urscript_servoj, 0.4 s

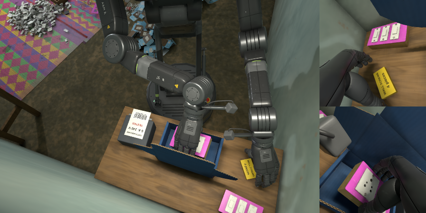R joints 60 -7 -67 60 15 -85 75, 570 72 122, 0 0 -100, 96 -28 0, 72, tips 15 -1 125, 21 87 126, 4 85 125, -12 83 121, -28 85 109. L joints 38 12 -12 62 6 -63 19, 634 280 50, 0 0 -100, -98 -22 0, 96, tips 15 12 123, 21 -105 124, 3 -106 125, -12 -107 122, -28 -104 102. Torso joints 380. Base. Camera 763 60 865, -41 -13 -90, -4 99 -13
servoj([1.0394, -0.1234, -1.1649, 1.0443, 0.2566, -1.4859, 1.3007]) # right
rq_move(64) # right
set_thumb([0.015, -0.001, 0.125]) # right
set_index([0.021, 0.087, 0.126]) # right
set_middle([0.004, 0.085, 0.125]) # right
set_ring([-0.012, 0.083, 0.121]) # right
set_little([-0.028, 0.085, 0.109]) # right
servoj([0.6689, 0.2148, -0.2092, 1.0860, 0.0975, -1.1003, 0.3384]) # left
rq_move(0) # left
set_thumb([0.015, 0.012, 0.123]) # left
set_index([0.021, -0.105, 0.124]) # left
set_middle([0.003, -0.106, 0.125]) # left
set_ring([-0.012, -0.107, 0.122]) # left
set_little([-0.028, -0.104, 0.102]) # left
set_torso([0.380])
set_base([0.000, 0.000, 0.0000])

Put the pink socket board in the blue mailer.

servoj([1.0876, -0.0849, -1.3550, 0.9932, 0.4016, -1.3304, 1.3436]) # right
rq_move(104) # right
set_thumb([0.015, 0.012, 0.126]) # right
set_index([0.021, 0.081, 0.126]) # right
set_middle([0.004, 0.077, 0.124]) # right
set_ring([-0.013, 0.080, 0.122]) # right
set_little([-0.027, 0.084, 0.109]) # right
servoj([0.6704, 0.2149, -0.2088, 1.0831, 0.0984, -1.0988, 0.3373]) # left
set_thumb([0.015, 0.012, 0.122]) # left
set_index([0.021, -0.106, 0.124]) # left
set_middle([0.004, -0.106, 0.125]) # left
set_ring([-0.013, -0.106, 0.122]) # left
set_little([-0.028, -0.105, 0.102]) # left
set_base([0.000, 0.000, 0.0001])
